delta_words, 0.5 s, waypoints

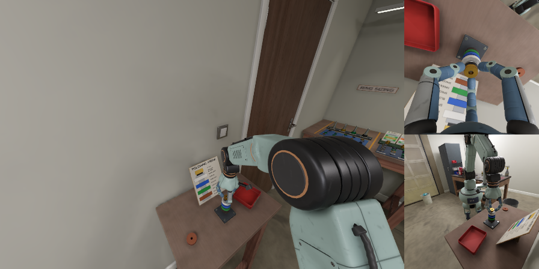R 122 575 454, 0 100 0, -86 0 -51, 30, tips 0 -23 146, 20 11 146, -20 11 146. Base. Camera 702, 0 45 89, 100 0 0

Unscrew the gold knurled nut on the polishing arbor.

R right 0 cw 61 open 3t500499501i501501500m499500500 B500500500
